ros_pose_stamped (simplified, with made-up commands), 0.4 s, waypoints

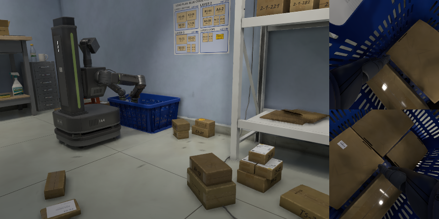R 501 38 117, -3 71 -71, 3 -71 -71, 23, tips 58 73 73, 26 105 94, 5 114 100, -17 107 95, -38 89 82. L 499 127 117, -2 -71 -70, -1 -70 71, 24, tips 58 -74 73, 26 -106 94, 4 -114 99, -17 -107 95, -38 -90 82. Base. Camera -935 -1794 673, 70 68 -22, 69 -72 -3
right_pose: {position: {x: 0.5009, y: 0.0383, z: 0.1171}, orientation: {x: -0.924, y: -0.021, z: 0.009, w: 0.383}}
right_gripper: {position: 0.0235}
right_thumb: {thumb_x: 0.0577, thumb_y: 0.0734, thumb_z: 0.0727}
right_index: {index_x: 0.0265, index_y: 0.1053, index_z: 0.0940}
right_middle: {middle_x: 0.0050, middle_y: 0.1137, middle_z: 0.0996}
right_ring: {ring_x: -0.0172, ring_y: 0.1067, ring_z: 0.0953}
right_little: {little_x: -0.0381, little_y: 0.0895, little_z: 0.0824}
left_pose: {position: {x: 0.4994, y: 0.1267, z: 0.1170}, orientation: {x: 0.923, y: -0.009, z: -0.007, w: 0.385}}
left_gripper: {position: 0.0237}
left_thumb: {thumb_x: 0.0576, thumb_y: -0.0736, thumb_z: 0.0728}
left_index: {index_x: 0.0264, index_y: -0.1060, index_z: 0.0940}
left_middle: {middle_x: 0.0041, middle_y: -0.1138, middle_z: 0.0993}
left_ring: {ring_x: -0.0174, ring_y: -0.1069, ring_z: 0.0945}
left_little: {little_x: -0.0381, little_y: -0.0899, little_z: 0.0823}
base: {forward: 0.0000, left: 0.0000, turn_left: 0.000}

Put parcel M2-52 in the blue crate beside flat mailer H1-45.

right_pose: {position: {x: 0.4998, y: 0.0436, z: 0.0689}, orientation: {x: -0.921, y: -0.018, z: 0.006, w: 0.390}}
right_gripper: {position: 0.0084}
right_thumb: {thumb_x: 0.0580, thumb_y: 0.0733, thumb_z: 0.0727}
right_index: {index_x: 0.0254, index_y: 0.0945, index_z: 0.0993}
right_middle: {middle_x: 0.0050, middle_y: 0.1135, middle_z: 0.0998}
right_ring: {ring_x: -0.0170, ring_y: 0.1058, ring_z: 0.0959}
right_little: {little_x: -0.0363, little_y: 0.0823, little_z: 0.0863}
left_pose: {position: {x: 0.4987, y: 0.1218, z: 0.0679}, orientation: {x: 0.920, y: -0.005, z: -0.002, w: 0.391}}
left_gripper: {position: 0.0090}
left_thumb: {thumb_x: 0.0578, thumb_y: -0.0734, thumb_z: 0.0728}
left_index: {index_x: 0.0255, index_y: -0.0974, index_z: 0.0989}
left_middle: {middle_x: 0.0041, middle_y: -0.1136, middle_z: 0.0994}
left_ring: {ring_x: -0.0170, ring_y: -0.1064, ring_z: 0.0946}
left_little: {little_x: -0.0365, little_y: -0.0808, little_z: 0.0872}
base: {forward: -0.0001, left: -0.0001, turn_left: 0.000}
